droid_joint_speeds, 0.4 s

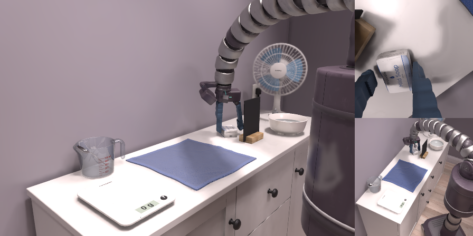R joints -19 30 2 7 -2 18 12, 738 192 29, 16 1 -99, -8 100 -1, 80. Torso joints 334. Camera -506 426 396, 97 -3 -24, -3 -100 -1

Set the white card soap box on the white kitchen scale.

[0.01, 0.02, 0.00, -0.02, 0.01, 0.00, -0.01, 0.31, 0.000]
